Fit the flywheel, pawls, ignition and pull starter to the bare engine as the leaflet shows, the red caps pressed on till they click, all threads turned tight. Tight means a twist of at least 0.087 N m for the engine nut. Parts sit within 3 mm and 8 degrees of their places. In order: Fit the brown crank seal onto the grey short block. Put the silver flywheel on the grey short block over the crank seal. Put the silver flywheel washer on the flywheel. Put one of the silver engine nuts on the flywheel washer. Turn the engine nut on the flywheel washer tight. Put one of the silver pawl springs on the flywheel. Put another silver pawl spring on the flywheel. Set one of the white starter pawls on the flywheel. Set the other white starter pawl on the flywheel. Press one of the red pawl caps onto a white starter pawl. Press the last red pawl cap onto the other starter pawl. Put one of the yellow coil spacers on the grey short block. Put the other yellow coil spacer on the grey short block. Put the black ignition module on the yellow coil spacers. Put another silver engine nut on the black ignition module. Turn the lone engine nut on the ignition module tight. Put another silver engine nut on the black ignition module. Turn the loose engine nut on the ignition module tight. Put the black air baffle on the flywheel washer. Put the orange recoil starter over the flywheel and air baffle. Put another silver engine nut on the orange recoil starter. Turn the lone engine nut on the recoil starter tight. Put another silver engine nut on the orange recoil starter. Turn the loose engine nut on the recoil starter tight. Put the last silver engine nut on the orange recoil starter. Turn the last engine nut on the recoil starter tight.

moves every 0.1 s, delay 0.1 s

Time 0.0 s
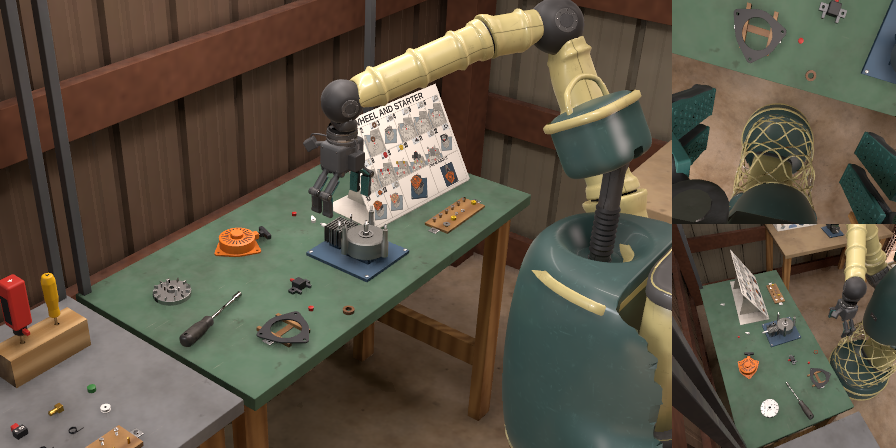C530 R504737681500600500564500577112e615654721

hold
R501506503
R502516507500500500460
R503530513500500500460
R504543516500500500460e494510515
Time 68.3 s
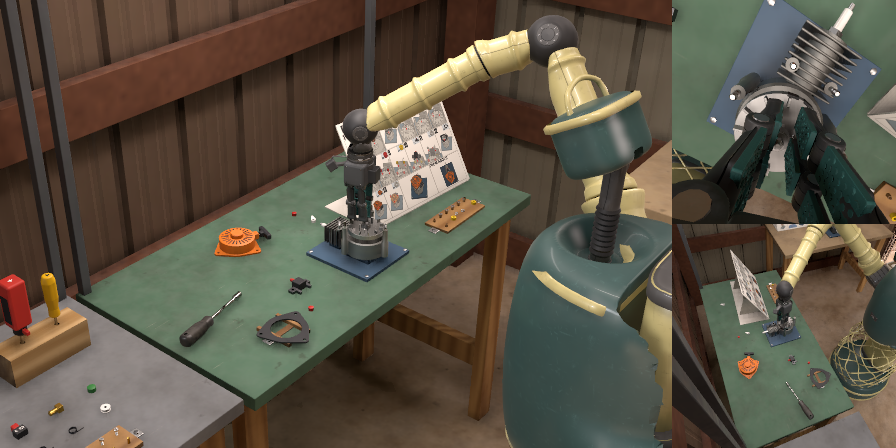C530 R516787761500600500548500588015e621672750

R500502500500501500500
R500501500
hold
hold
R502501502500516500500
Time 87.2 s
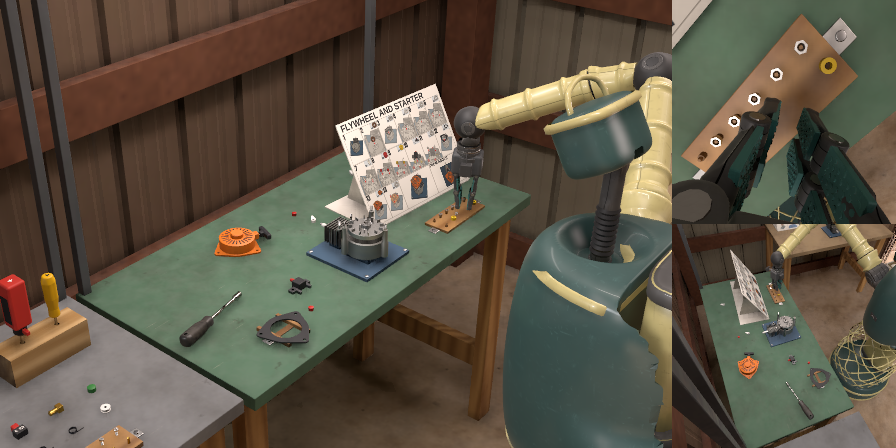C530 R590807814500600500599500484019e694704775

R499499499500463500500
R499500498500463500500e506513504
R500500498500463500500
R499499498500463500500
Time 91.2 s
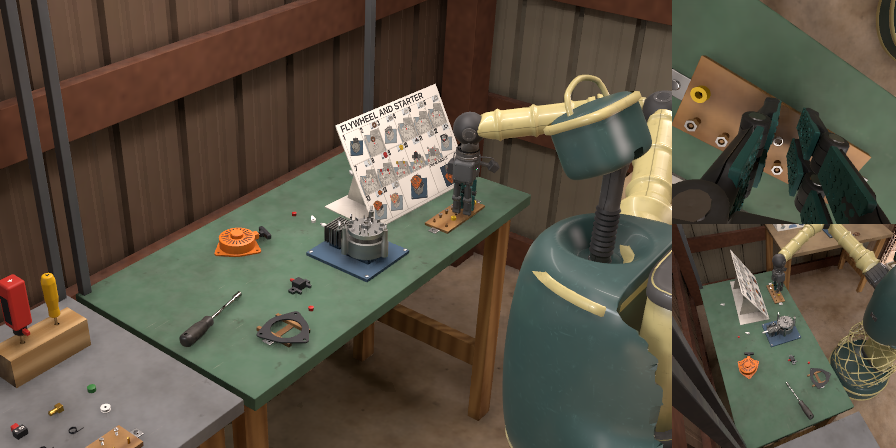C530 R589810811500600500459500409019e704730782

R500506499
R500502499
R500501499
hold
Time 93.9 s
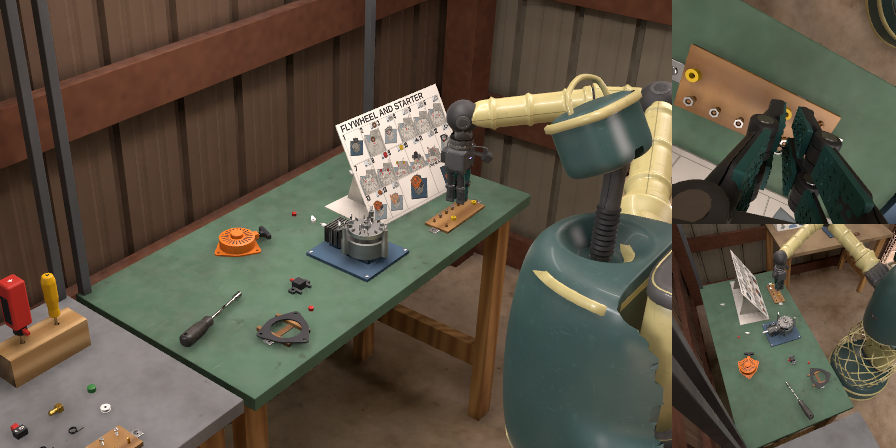C530 R581797804500600501449500414010e698722781

R458477463500521500500e460468497
R457481462500522500500e458468495
R456482462500523500500e456469493
R455484462499523501500
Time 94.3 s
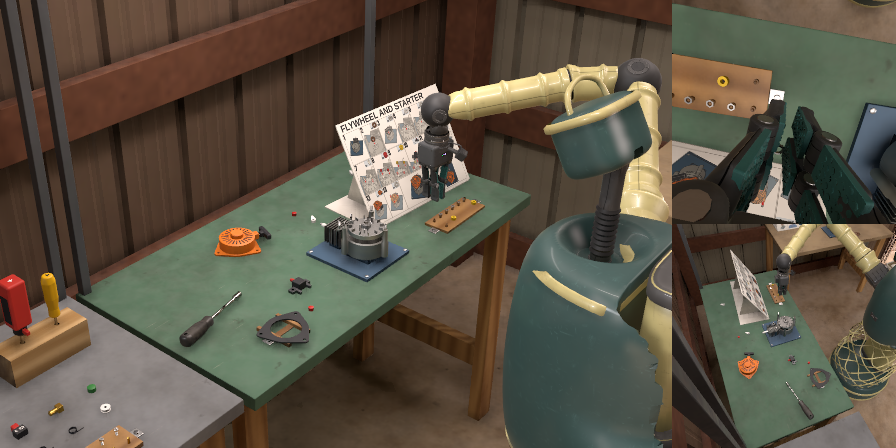C530 R563787788501600501425501434010e681707780

R455486462499523501500
R455488462500523501500
R455489461500523500500e452475485
R455491461500521500500e451479484
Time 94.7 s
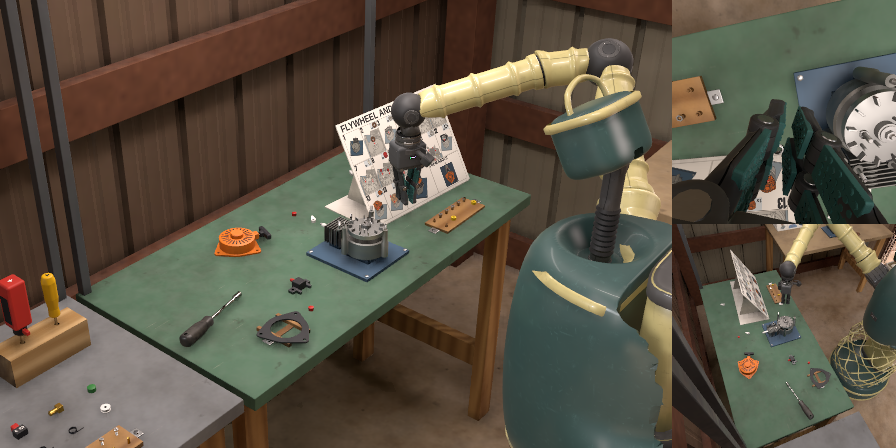C530 R543781771501600501407501465010e659693774

R454494462500519501500e451480481
R456497464500517501500e453484481
R463504468500513501500
R472512476500509501500
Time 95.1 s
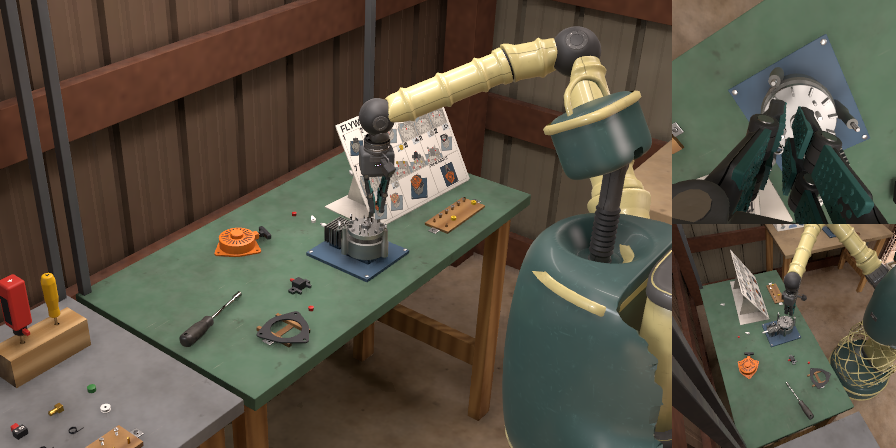C530 R524778754501600501400501493010e637684766

R485517488
R495517497
R501510501
R501503500
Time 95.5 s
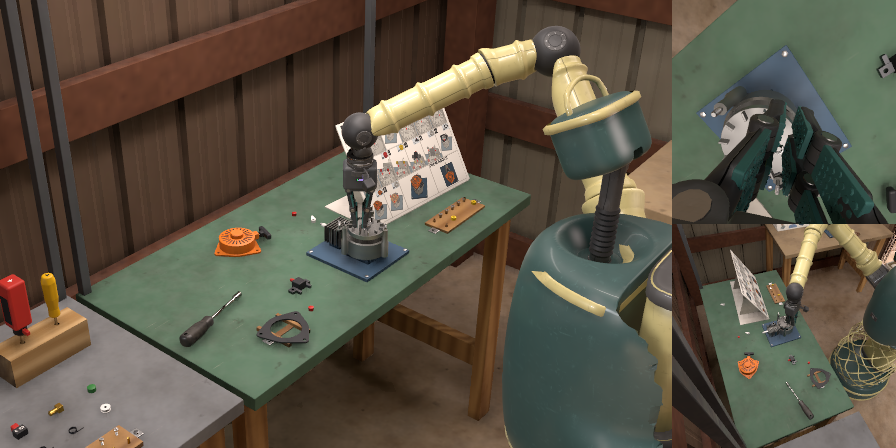C530 R516784747501600501400501501010e627683763

hold
R500500500500500500500
hold
hold
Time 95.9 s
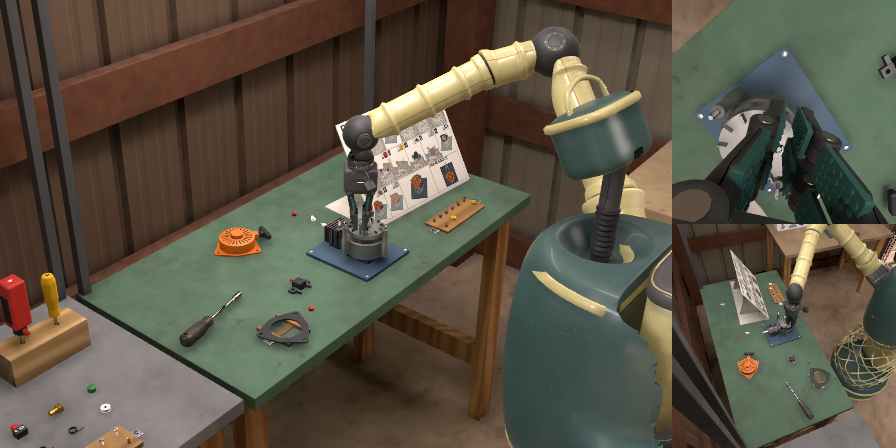C530 R516785747500600500400500501010e627684763

hold
R500500500
R501500500
hold
hold
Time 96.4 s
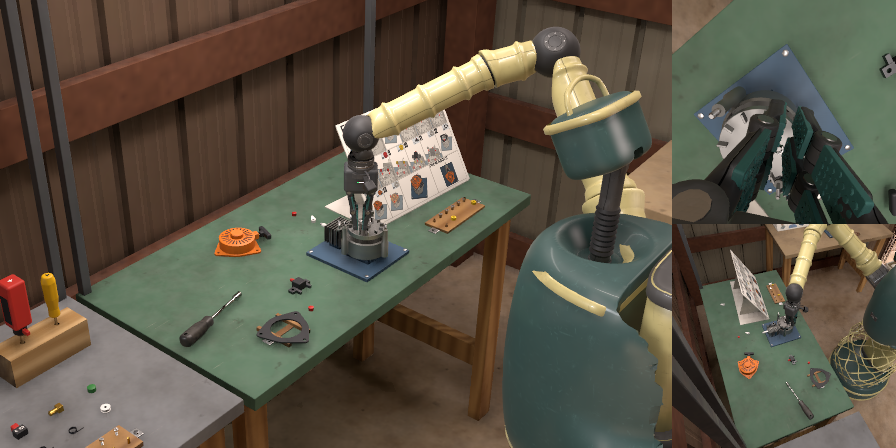C530 R516785748500600500400500501010e627684763

hold
R499500501
R500501503
R500502504
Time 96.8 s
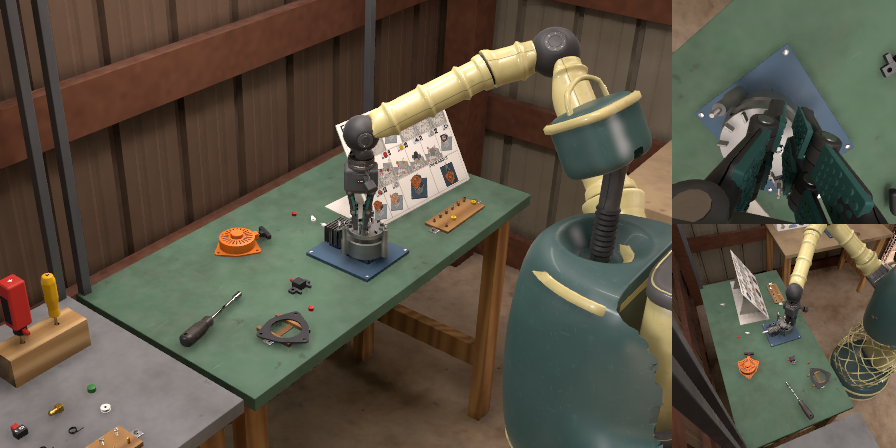C530 R516785748500600500400500501010e627684763

R500503503
R500504501
R500503499
R500502499
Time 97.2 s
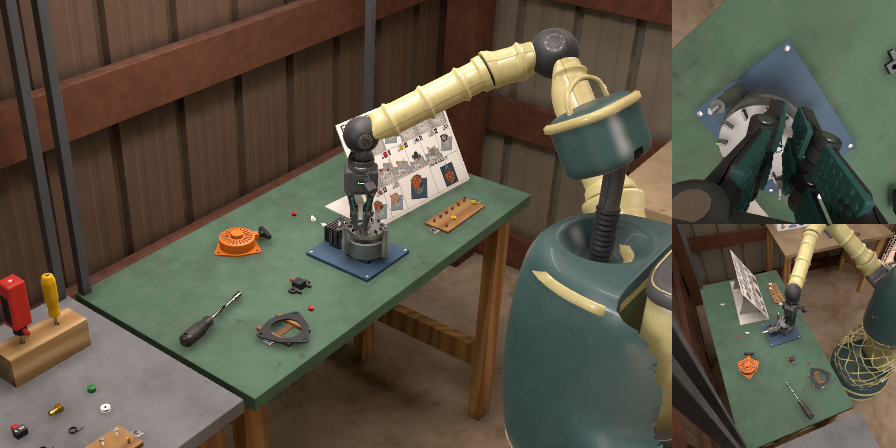C530 R516787749500600500400500501010e627685764

R500502500
R500503500
hold
R500502499
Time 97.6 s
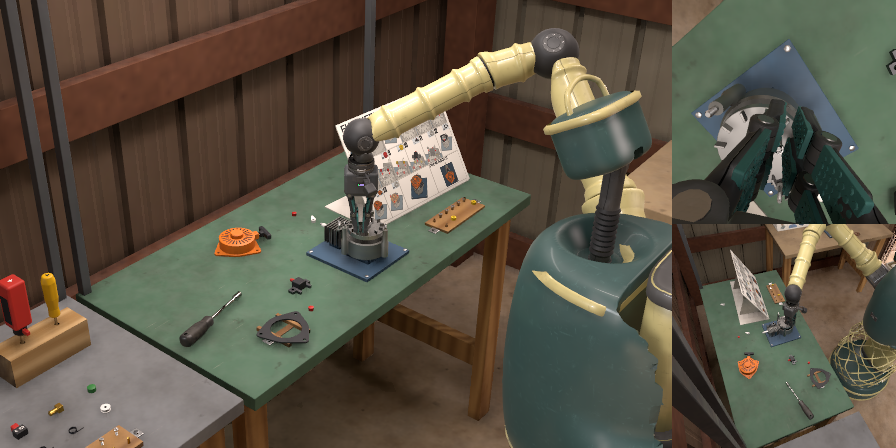C530 R516788749500600500400500501010e627685764

R500503500
R499503500
hold
hold
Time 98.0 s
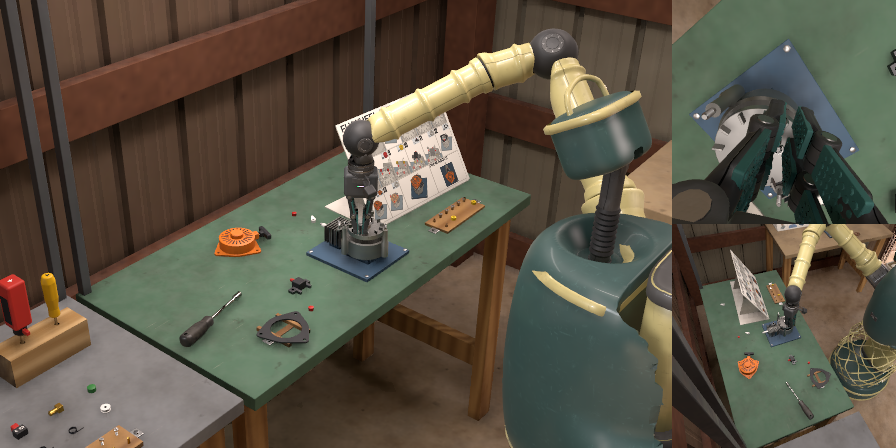C530 R516789749500600500400500501010e626685764

R500500500
hold
R500500500500500500510
R500500500500500500505
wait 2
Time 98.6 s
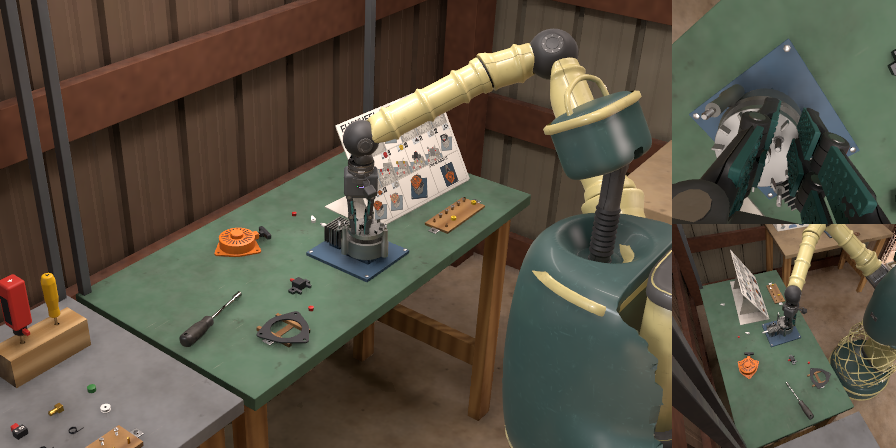C530 R516789749500600500400500501016e626685764

R500500499
hold
R500498500
R500488500500501500500
R498476502500503500523e506494497
R493462508500508500500e505491494
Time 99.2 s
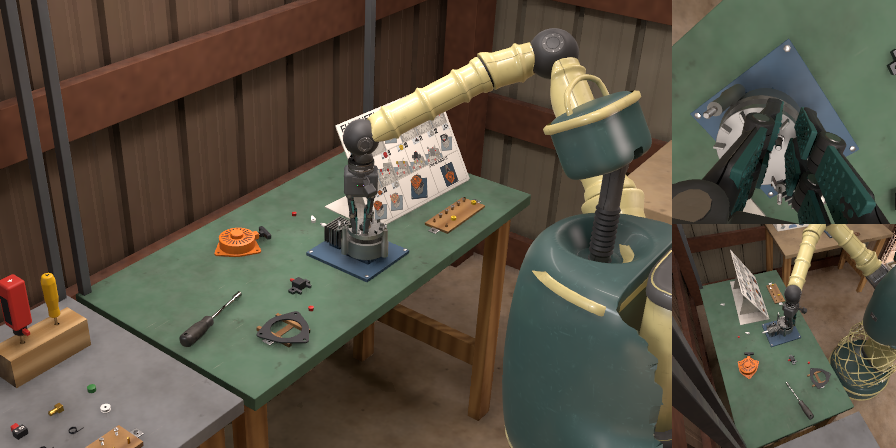C530 R516787749500600500400500502015e627684763

R487454517500513500500e500488490
R479455528500518500500e491490489
R472462537500521500500e481495489
R467473544501523499500e471502491
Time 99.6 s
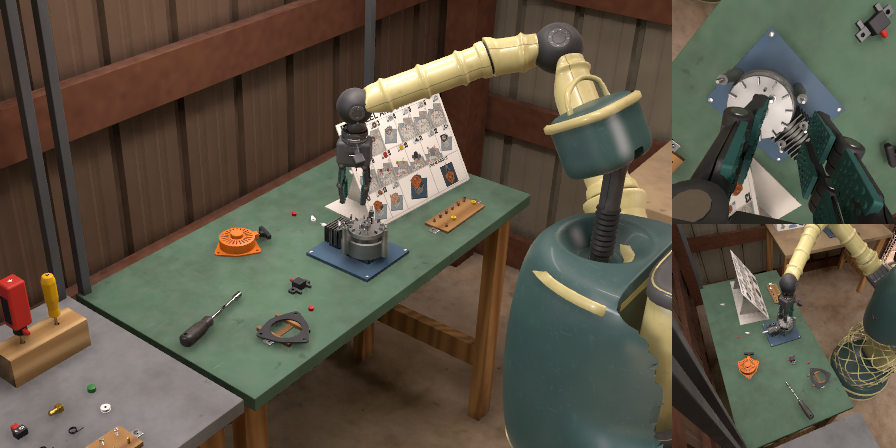C530 R511769757500600500402500521038e627680760

R464483548501525499500
R463496550501526500500
R463507550501527500500
R465520548501528501500
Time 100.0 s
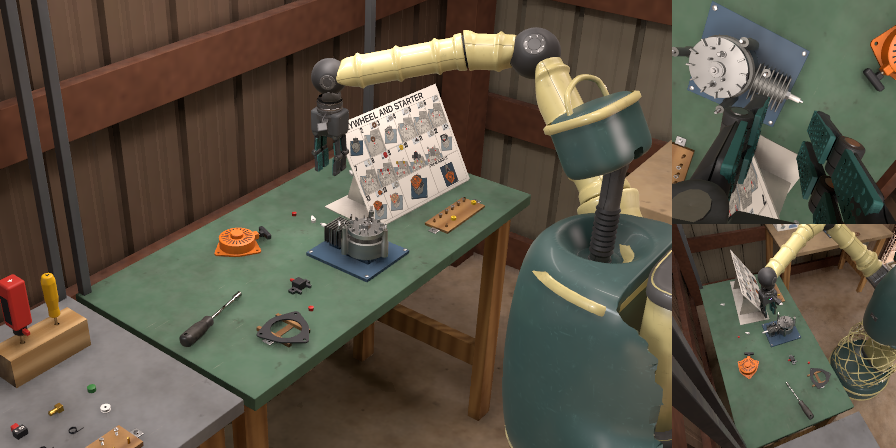C530 R496760777501600499416501555038e612683757

R468532543502527501500e459532502
R473543537502526500500
R478552530501525500500
R484558522501523501500
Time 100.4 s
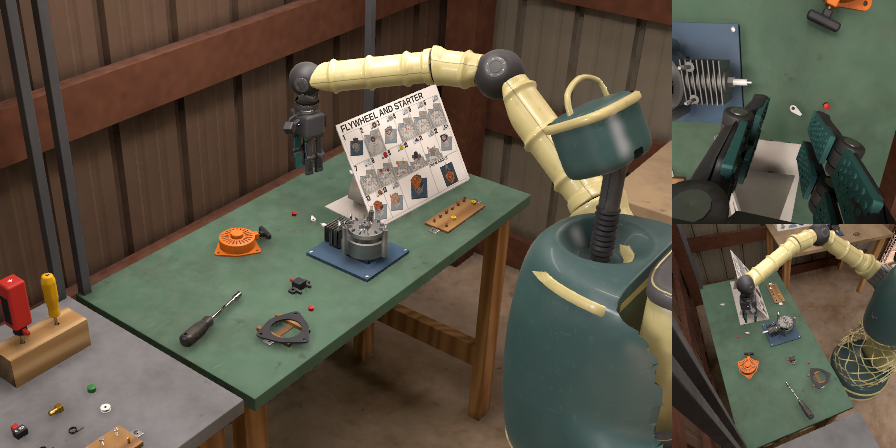C530 R482773796501600499445501584038e593697757

R489560515502520501500
R494555509502516500500e486526505
R497549504501512500500
R499538501500507501500
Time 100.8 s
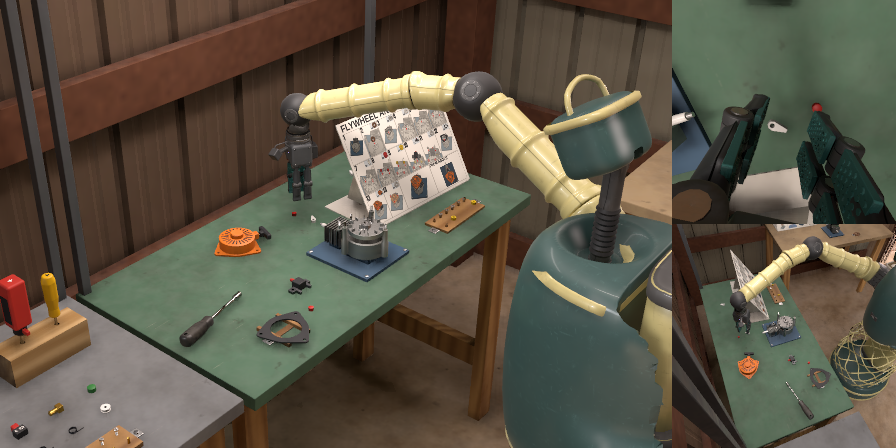C530 R476797803501600500473501596038e584710758

R500525500
R501511499501501500500
R501503499
hold
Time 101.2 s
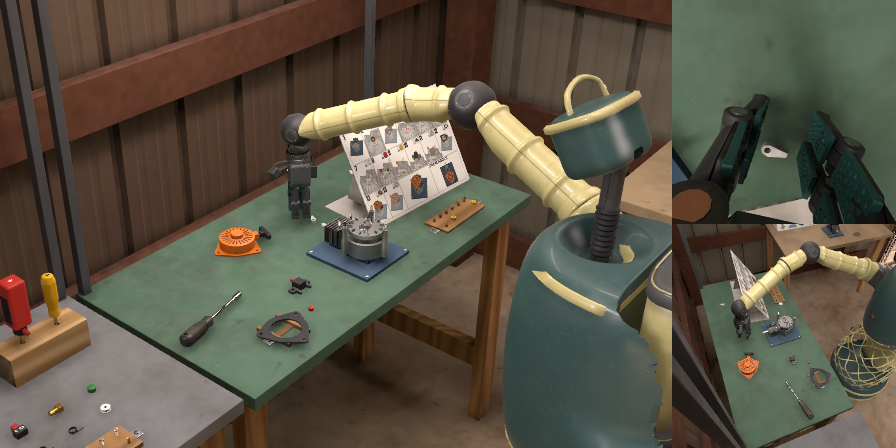C530 R476809804501600500479501598038e582715759

hold
R503501501
R505502501
R507502501
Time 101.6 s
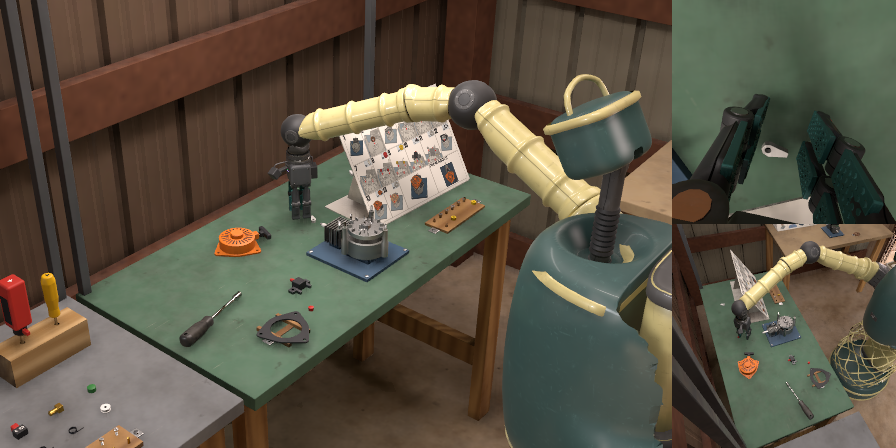C530 R477809804501600500479500598038e582715760

R507502502
R507503502
R507503501
R507503501
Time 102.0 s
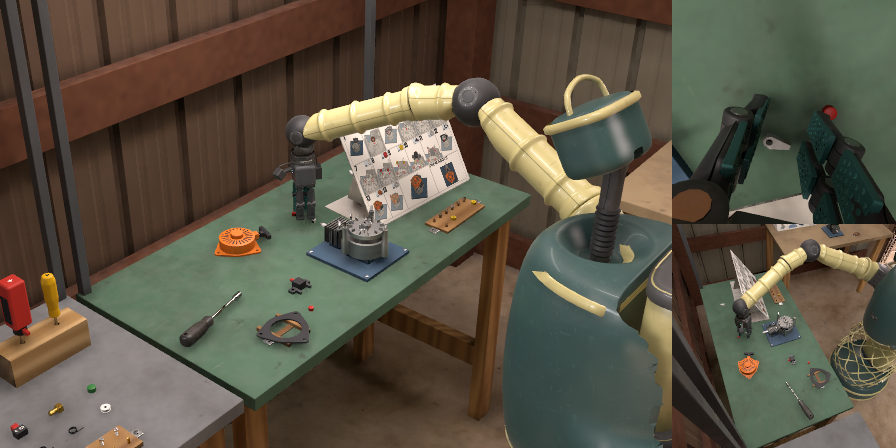C530 R480810805501600500479500598038e584714761

R506502502500501501500
R504502501
R501503500500500500500
R500506499
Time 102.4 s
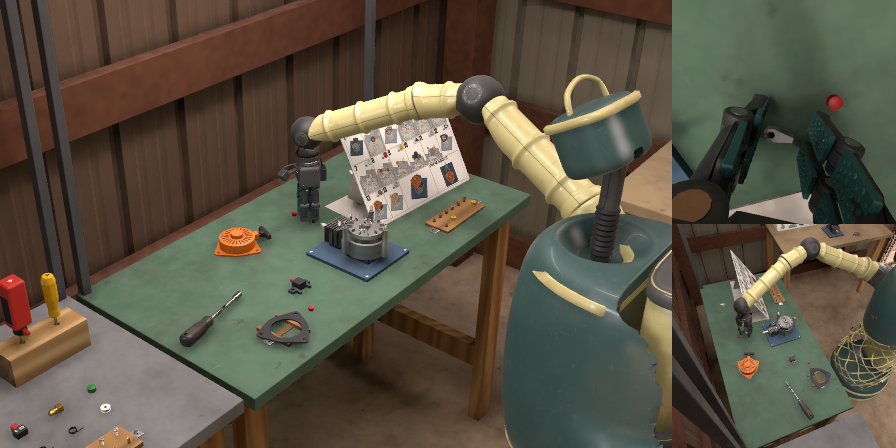C530 R482812806500600500480500598038e587713762

R500508499
R500506500
R500503500
hold
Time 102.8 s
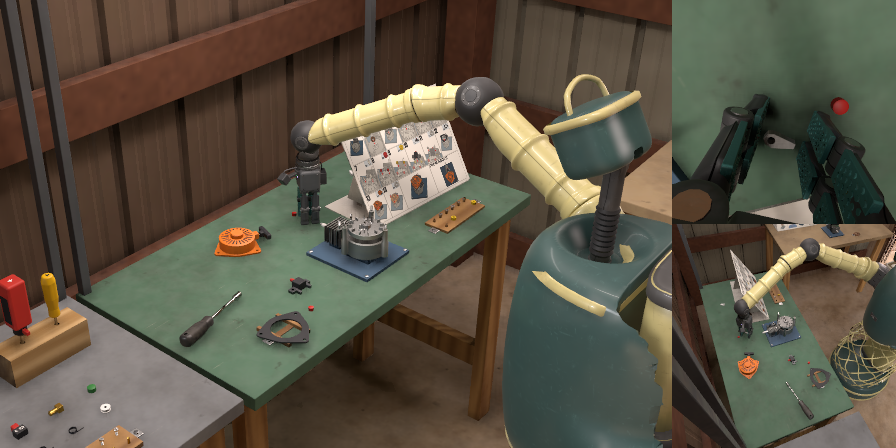C530 R482814806500600500480500598038e586714762

R500500499500500500485
R500500500
hold
hold
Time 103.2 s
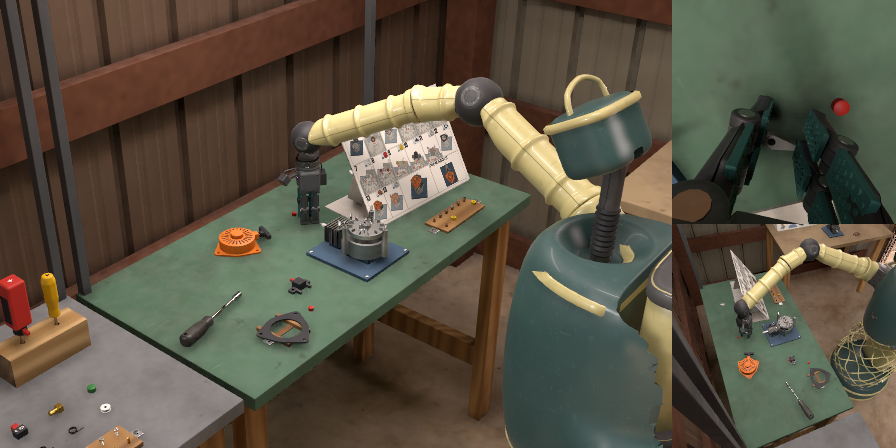C530 R482815805500600500480500598028e586714762

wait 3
R500499500
R500498500
R500494499
R500491499
R500489499
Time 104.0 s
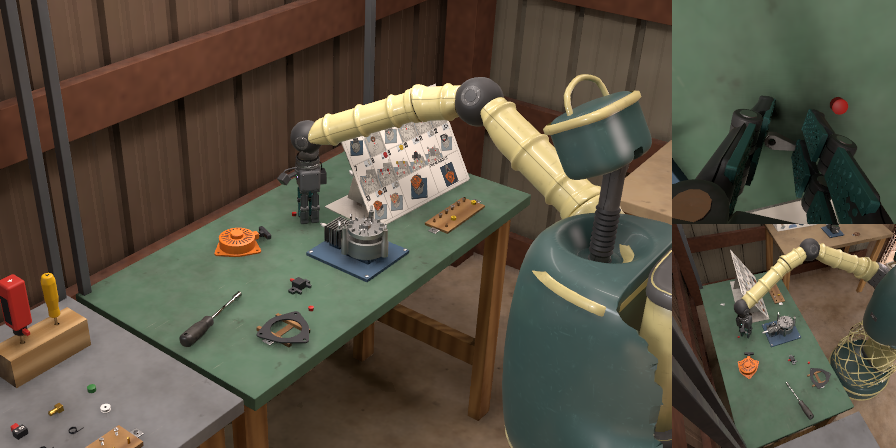C530 R482814806500600500480500598028e586714762

R500490500
R500493500
hold
hold
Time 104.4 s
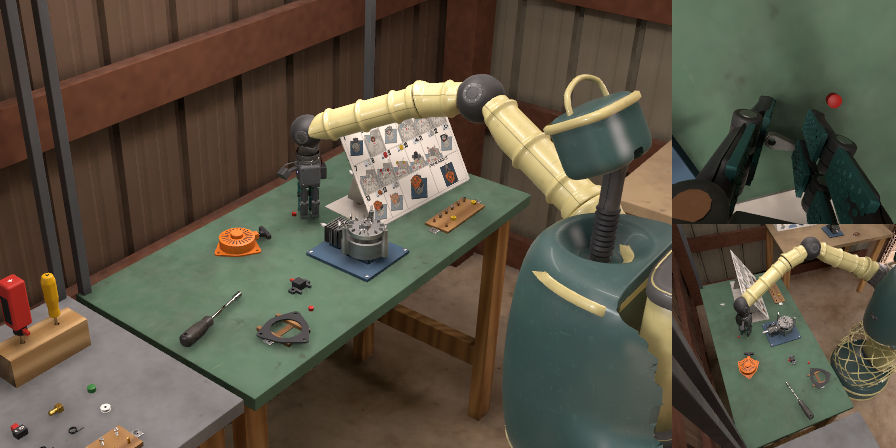C530 R482810805500600500480500598028e587712762

hold
hold
hold
R499499499
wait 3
R497490492500497500500
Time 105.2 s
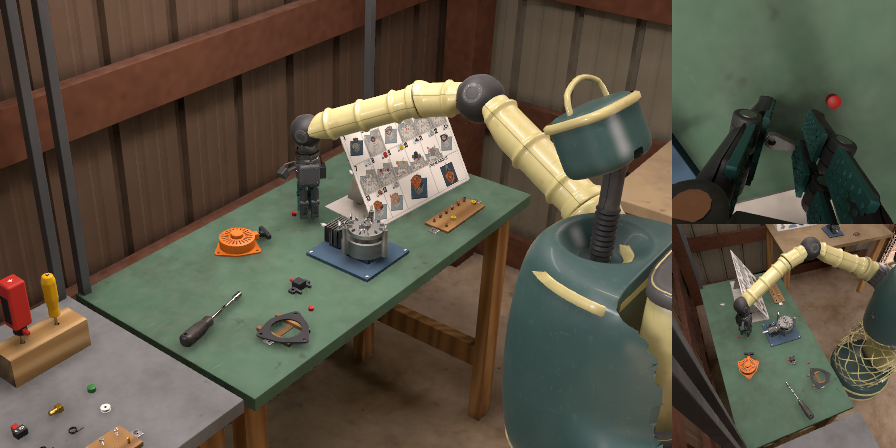C530 R482810805500600500480500598028e587712761

R496479483500494500500e504488496
R501468473500488500500e512478496
R510464466500482500500e521469496
R520463463500477500500e530465497
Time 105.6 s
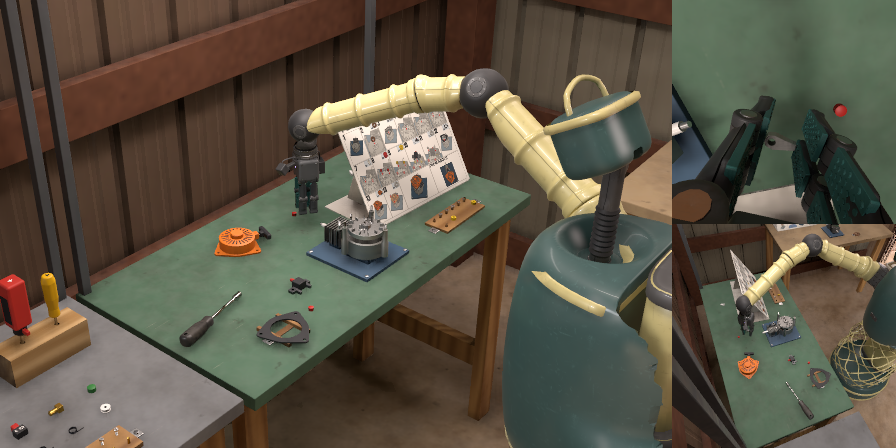C530 R481802798500600500470500595028e589706760

R528467462499474499500e537468500
R533471463499471499500
R537474464498469499500
R540477464498470499500
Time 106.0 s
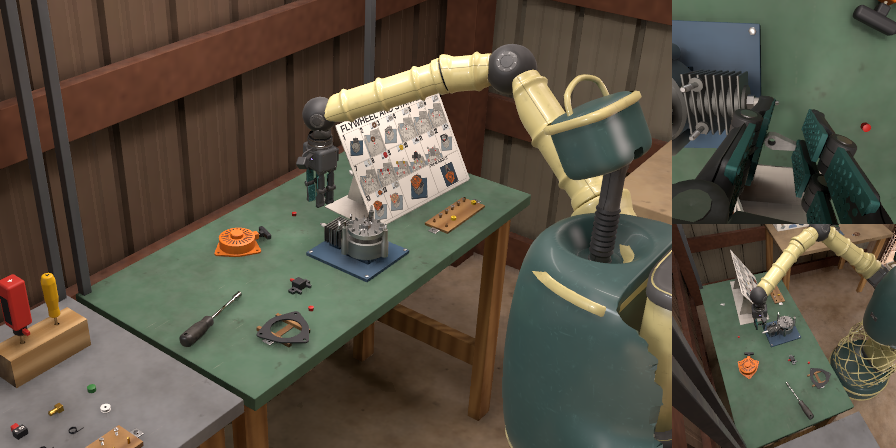C530 R492787782499600501436498577028e605691759

R541480465499471499500e546484507
R541486465499474499500e544489507
R539492467499478499500e539492505
R531501474499484499500e528496505
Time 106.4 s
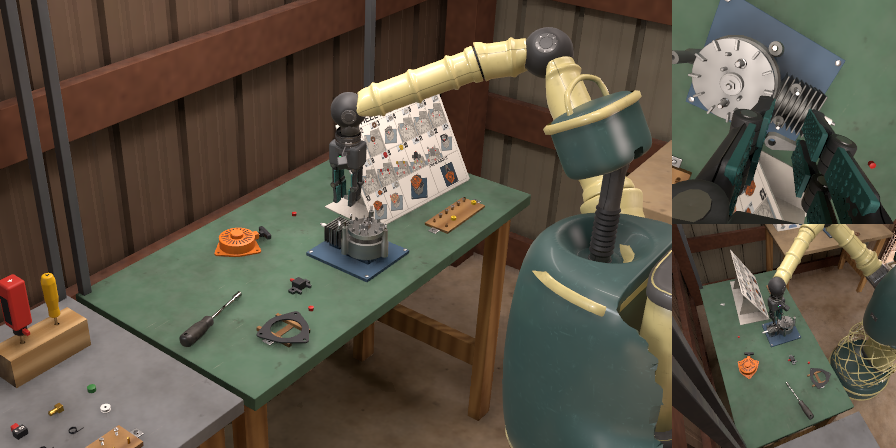C530 R512778765499600501408499539028e629682762

R522510481499489499500
R511516490499494499500
R503516497
R500510499
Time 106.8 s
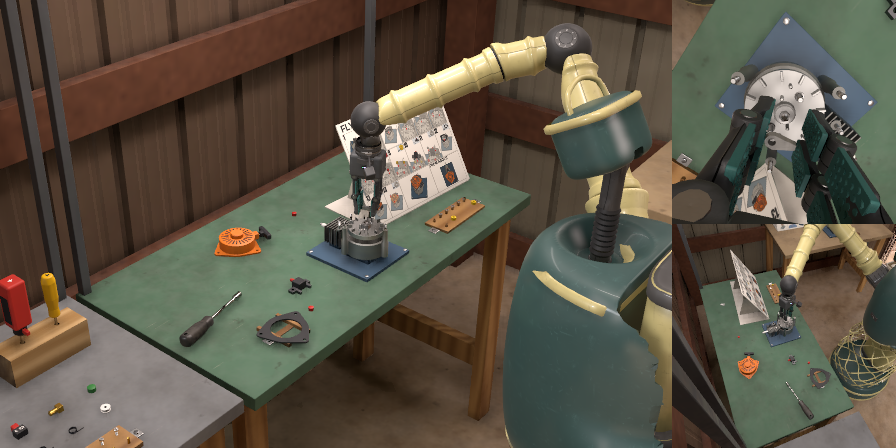C530 R520782759500600500403499526028e633682763

hold
hold
hold
R500500500
